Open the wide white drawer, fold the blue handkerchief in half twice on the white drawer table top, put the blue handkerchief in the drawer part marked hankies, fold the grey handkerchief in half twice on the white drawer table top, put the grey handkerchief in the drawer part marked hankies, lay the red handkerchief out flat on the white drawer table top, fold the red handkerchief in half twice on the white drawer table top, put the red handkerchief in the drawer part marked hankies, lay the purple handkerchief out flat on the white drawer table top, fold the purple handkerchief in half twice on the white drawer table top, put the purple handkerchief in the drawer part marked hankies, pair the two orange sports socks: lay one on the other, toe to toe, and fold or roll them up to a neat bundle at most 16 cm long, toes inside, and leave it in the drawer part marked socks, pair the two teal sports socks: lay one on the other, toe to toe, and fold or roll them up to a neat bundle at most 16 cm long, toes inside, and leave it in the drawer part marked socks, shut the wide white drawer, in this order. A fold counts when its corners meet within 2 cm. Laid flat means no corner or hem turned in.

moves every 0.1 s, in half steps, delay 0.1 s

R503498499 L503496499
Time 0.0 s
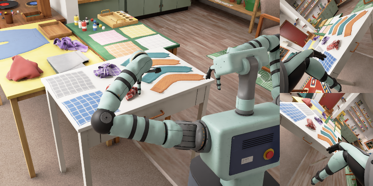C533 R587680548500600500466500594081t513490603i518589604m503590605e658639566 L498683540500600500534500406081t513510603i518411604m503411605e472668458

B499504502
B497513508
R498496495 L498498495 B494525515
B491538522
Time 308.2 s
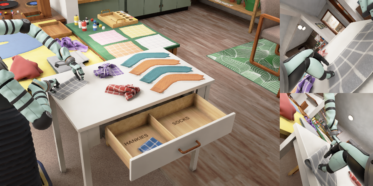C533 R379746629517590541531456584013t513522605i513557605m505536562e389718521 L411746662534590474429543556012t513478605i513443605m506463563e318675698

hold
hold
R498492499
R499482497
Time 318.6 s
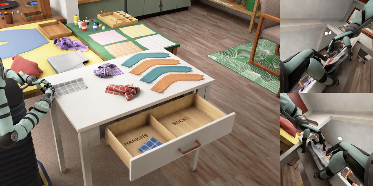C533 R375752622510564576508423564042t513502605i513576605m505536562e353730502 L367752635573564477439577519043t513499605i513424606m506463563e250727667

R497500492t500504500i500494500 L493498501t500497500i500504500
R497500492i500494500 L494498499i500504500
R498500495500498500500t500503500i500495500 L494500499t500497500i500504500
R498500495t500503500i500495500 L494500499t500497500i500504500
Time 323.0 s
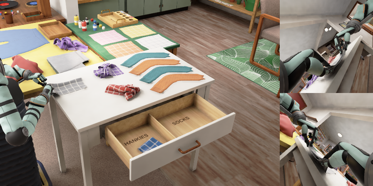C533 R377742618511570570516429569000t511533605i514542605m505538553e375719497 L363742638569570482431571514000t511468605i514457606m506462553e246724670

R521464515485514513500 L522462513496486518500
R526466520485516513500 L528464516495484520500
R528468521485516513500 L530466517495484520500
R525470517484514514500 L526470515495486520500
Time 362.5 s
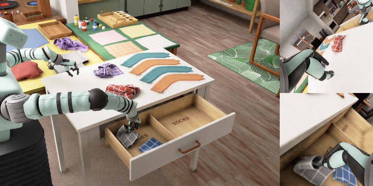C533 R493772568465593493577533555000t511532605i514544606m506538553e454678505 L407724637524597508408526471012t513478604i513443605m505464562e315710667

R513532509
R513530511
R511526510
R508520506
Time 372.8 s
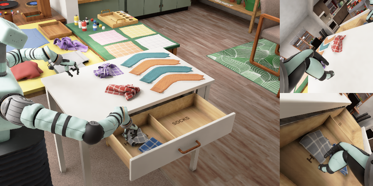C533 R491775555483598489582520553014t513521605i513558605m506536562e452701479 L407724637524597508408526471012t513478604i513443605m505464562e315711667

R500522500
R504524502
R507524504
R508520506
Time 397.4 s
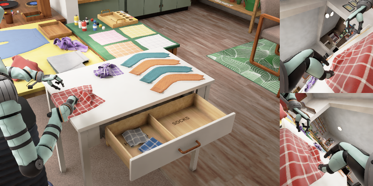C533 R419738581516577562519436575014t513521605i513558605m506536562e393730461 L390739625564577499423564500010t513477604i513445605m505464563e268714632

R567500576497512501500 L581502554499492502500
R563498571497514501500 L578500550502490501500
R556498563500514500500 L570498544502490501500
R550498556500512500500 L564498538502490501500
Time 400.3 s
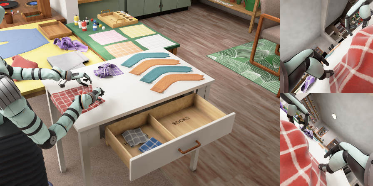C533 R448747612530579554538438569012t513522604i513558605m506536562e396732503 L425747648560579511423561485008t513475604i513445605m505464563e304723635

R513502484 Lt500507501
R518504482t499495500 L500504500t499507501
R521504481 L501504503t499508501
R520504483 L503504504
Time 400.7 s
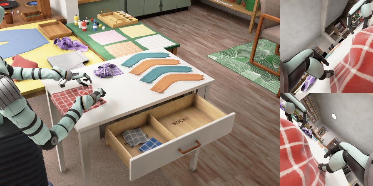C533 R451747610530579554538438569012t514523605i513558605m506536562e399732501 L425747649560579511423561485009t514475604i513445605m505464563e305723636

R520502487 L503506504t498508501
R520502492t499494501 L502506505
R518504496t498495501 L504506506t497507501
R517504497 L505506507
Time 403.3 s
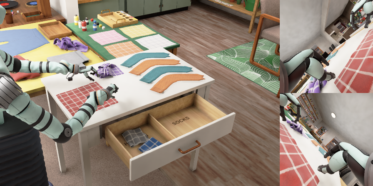C533 R468739612530579554538438569016t512518605i513558605m506536562e414723503 L435740657560579511423561485015t512482605i513445605m505464563e314715643

hold
hold
R479500488500496500500 L484498483500502500500
R461496471502494501500 L464496469500504500500
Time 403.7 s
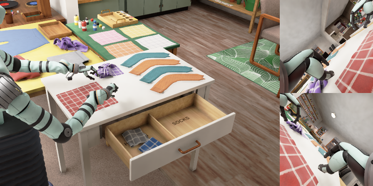C533 R468739611530579554538438569014t513521604i513558605m506536562e414723503 L434740657560579511423561485011t512478604i513445605m505464563e314715643

R441494457503490499500 L446494455501508498500
R429494449503488499500 L436494446501510498500
R424496446502486501500 L432494444501510498500
R424498446502486501500 L434496445499510497500
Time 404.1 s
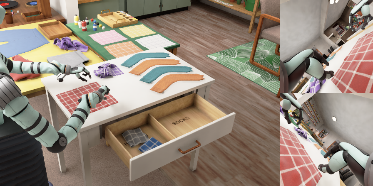C533 R453737601526578558532437571014t513521604i513558605m506536562e409727488 L420738646562578508422562490011t512478604i513445605m505464563e299717641

R426498447500486500500 L435496443498510499500
R426498447500484500500 L433496442500512500500
R426498447502484501500 L432496444501512498500
R424498446502486501500 L432496444499510497500
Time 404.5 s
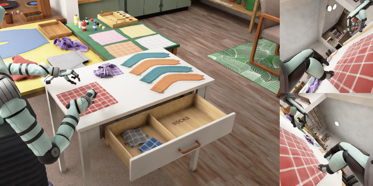C533 R439736591521577560525437573014t513521604i513558605m506536562e406728477 L408736635563578504422563496011t512478604i513445605m505464563e288717639

R424496446502486501500 L432494444499510497500
R427496448502486501500 L435494447501512498500
R443500458502488501500 L447498458500510500500
R461502471500492500500 L464500469
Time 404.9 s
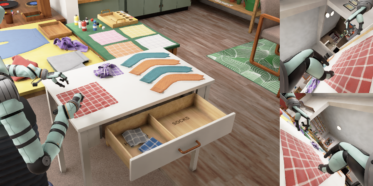C533 R424735580515577563518436574014t513521604i513558605m506536562e400728463 L394735624564577500423564502011t512478604i513445605m505464563e274715635

R479502485 L481502484500504500500
R492502494500498500500
hold
hold
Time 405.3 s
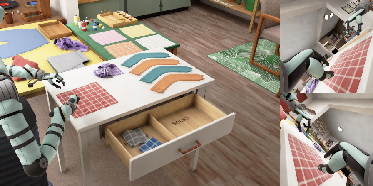C533 R420735577514577563516436575014t513521604i513558605m506536562e399727459 L391735622564577498423564503011t512478604i513445605m505464563e270714634

L497500496
hold
hold
hold
hold
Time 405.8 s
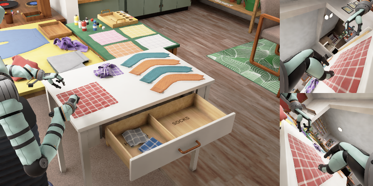C533 R420735577513577563516436575014t513521604i513558605m506536562e399726458 L391735621564577498423564503011t512478604i513445605m505464563e270714634

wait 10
R496508498 L497508496
R496516498 L497516496
R498522499 L496522498
R498526499 L496526498498500499500
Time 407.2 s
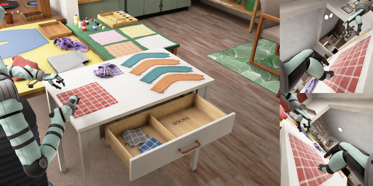C533 R420736577513577563516436575014t513521604i513558605m506536562e398727458 L391736621564577498423564503011t512478604i513445605m505464563e270714633

R496528498 L496530498
R496528498 L496530498
R498528499 L496530498
R498528499 L496530498
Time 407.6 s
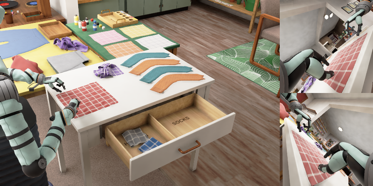C533 R420743577513577563516436575014t513521604i513558605m506536562e397727459 L390743622564577497423564503011t512478604i513445605m505464563e270717630

R496522498 L497522496
R496514498 L497514496
R496508498 L496508498
hold
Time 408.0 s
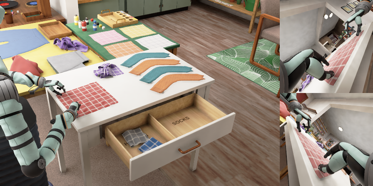C533 R420747577513577563516436575013t513522604i513558605m506536562e396728459 L390747621564577497423564503010t512477604i513445605m505464563e270718629

Rt500499501
hold
Lt500501501
Rt501497501
hold
Rt501496501 L499504497
R498504499 L499506497
Rt501495501 Lt500503500
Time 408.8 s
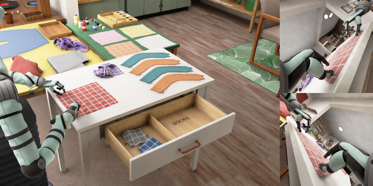C533 R420747577513577563516436575011t513523605i513558605m506536562e396728459 L390747621564577497423564503009t513475605i513445605m505464563e270718629

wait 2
Rt501494500 Lt501505501
Rt500494500
R493504496t500493500 L495504497t501506501
R488504492 L490504493t500506501
R483504489 L485504490
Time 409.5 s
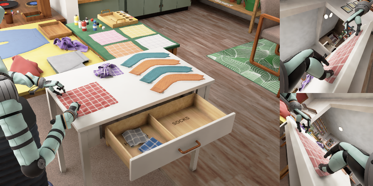C533 R420747577513577563516436575012t513523604i513558605m506536562e396728459 L390747621564577497423564503008t513475604i513445605m505464563e270718629

R479502488t501493501 L481504488t500507501
R478502487t501492502 L480504486
R478504487 L482504487t500508502
R478504487 L481504488t500508502
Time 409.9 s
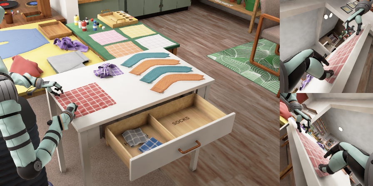C533 R416746575514577563516436575013t513522604i513558605m506536562e391728456 L386747619564577497423564503008t513475604i513445605m505464563e266717626

R478506487 L481504488
R480506490 L485506490t500509501
R486504493 L488506492
Rt501491501
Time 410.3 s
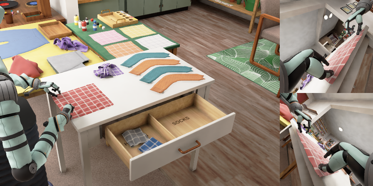C533 R412747572514577563516436575012t513523604i513558605m506536562e388728454 L384747618564577498424564503008t513475604i513445605m505464563e264717625

Lt501510501
R496506498
Lt501510502
Rt501491501
Lt501510502
R496504498t501490501 L497504496
R496492498 L497494496t501511501
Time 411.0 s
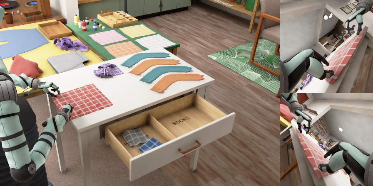C533 R412747572513577563516436575012t513522604i513558605m506536562e388728454 L383747617564576497424564503009t513476604i513445605m505464563e263717624

R498480499 L496482498
R498474499t500494501 L496474498
R496474498t499504500 L497474496t500497499
R496484498t499507499 L497484496t499493499
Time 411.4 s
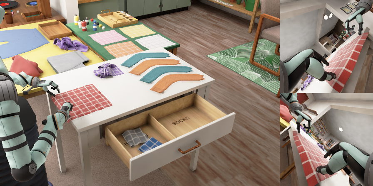C533 R412743572513577563516436575021t513513605i513558605m506536562e388728454 L383743617564577497423564503019t513485605i513445605m505464563e263715626

Rt500507499 Lt499492499
Rt500504499
hold
hold
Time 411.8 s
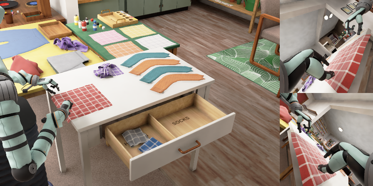C533 R412741572513577563516436575014t513520604i513558605m506536562e389728454 L383741617564577497423564503011t513478604i513445605m505464563e262715626

R495500479504498497500t500497500i500503500 L480502499500500496500t500503500i500496500
R488502461508498497500t500495500i500505500 L461502498499500493500t500506500i500492500
R484504447512498499500t500496500 L448504496501500489500t500506500i500493500
R486506444513496497500 L444506496500500487500
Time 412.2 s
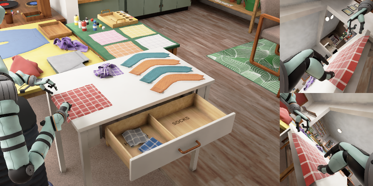C533 R410740567514574566515433573019t513517604i513561605m506536562e388726449 L378741617567574497426567503017t513481604i513440605m505464563e258713624

R490508457513494497500 L456506498500502487500
R493510474512496499500 L475510501499502488500
R496518489510498498500 L488518501500500491500
R499526497505498498500 L496526500501500494500
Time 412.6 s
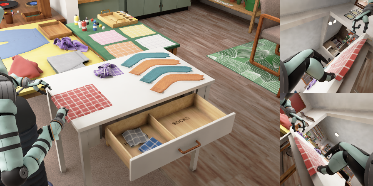C533 R409742559513567573511426566021t513516604i513563605m506536562e386719440 L370743617574567496433574503021t512484604i513437605m505464563e250710616

R498536499505498498500 L499534497501500494500
R497542501505498498500 L502538496500500496500
R499538502 L501534498499500497500
R499528502 L501528498499500497500
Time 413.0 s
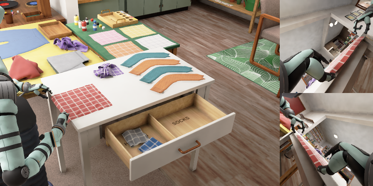C533 R409749560513564575510423564021t513516604i513563605m506536562e386720441 L371749617576565497435576503021t512484604i513437605m505464563e252713614

R497514501502500501500 L501516498
hold
hold
R498504508t500497500i500502500 L505504498502502501500t500503500i500497500
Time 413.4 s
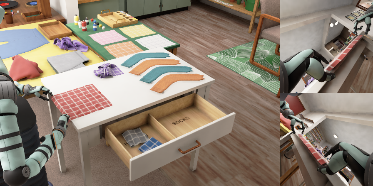C533 R409752560512564576510423563021t513516604i513563605m506536562e386721442 L371752617577564496436577503021t512484604i513437605m505464563e254715613

R500508518498500499500t500493500i500507500 L513506500t500507500i500493500
R501508521 L516506499
R501504521 L520504496
R501502521 L520502496
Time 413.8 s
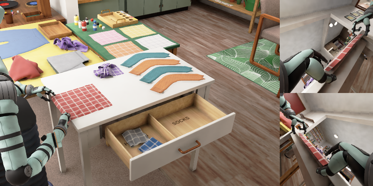C533 R409753564513564576510423564029t513511604i513569605m506536562e387723445 L375753617577564496436577504030t512489604i513431605m505464563e256717615

R501500521 L520500496
L513500497
R499502502
hold
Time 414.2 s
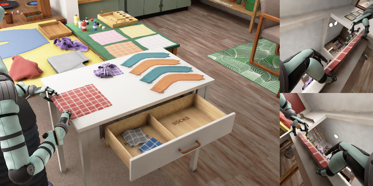C533 R410753568512564575510424564031t513510604i513569605m506536562e388726449 L379753617577564496436577504031t512490604i513430605m505464563e259719615

hold
R498500495t500504500i500497500 L495500497t500496500i500503500
R497498492t500506500i500495500 L492500498t500494500i500505500
R497498492t500506500 L492500498i500505500
R496498494t500505500i500495500 L494498499t500495500i500505500
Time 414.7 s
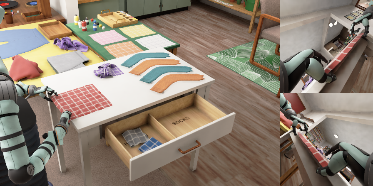C533 R410752567513564575510424564025t513513604i513566605m506536562e388725448 L378752617576564496436577504025t512487604i513434605m505464563e259718615

R496498494t500504500i500495500 L494498499t500496500i500505500
R497498492t500504500i500495500 L492500498t500496500i500504500
R497498492t500504500i500495500 L492498498t500496500i500504500
R496498494t500504500i500495500 L492498498t500496500i500504500
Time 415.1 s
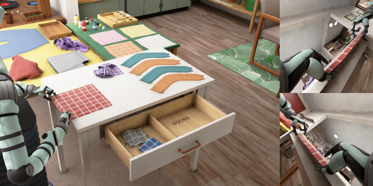C533 R410752566513565575510424564018t513518604i513561605m506536562e388724447 L377752617576564496436577504019t513482604i513439605m505464563e258718615

R496498494t500504500i500495500 L492498498t500496500i500504500
R497498492t500504500i500495500 L492498498t500496500i500504500
R497500492501500503500t500504500i500494500 L492500498t500496500i500504500
R496500491t500504500i500494500 L492500498t500496500i500504500
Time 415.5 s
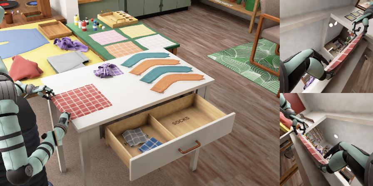C533 R409751565513564575510424564011t513522605i513555606m506536562e387724446 L375751617576564496436577504012t513478605i513443605m505464563e257717615

R496498491t500504500i501494500 L492498498t500496500i500504500
R496498494t500505500i501494500 Lt500496500i500504500
Rt500505500i501494500 L496500498t500495500i500504500
Rt499505500i500494500 Lt500495500i500505500
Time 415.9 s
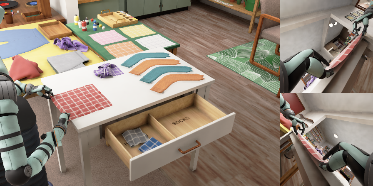C533 R409751564512564576511423563003t513527605i514548606m506536562e387723445 L374751617576564496436577504005t513473605i513448605m505464563e256716615

Rt500505500i501494499 L496502498t500495500i501505500
Rt500505500i501493498 Lt500495500i501505500
Rt500505500 Lt500495500i501505500
Rt500507500 Lt500495500i501505500
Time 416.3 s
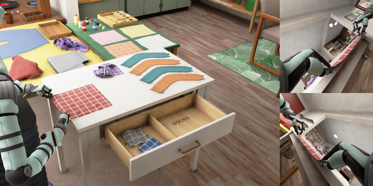C533 R409751564512564576511423563000t513531605i514543605m506536562e387723445 L374751617576564496436577504000t513468605i514453606m505464563e255716615

Ri500499499 Lt500494500i501505499
Rt501510496i501492497 Lt500493499i501507498
Rt502516493i503485494m500500498 Lt500493498i500507498
Rt503523491i504480490m500500497 Lt501485495i502514495m500500498
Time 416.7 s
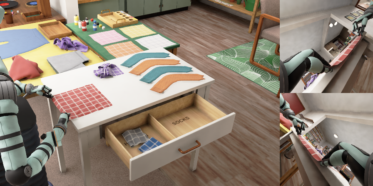C533 R409751564512564576511423563000t512532606i514542605m506536562e387723445 L374751617576564496436577504000t513466606i514456606m505464563e255716615

Lt501479492i503520491m500500497
Rt505522492m500500497 Lt502477492i503520491
Ri503484492m500500497 Lt502479492m500500497
Lm500500497
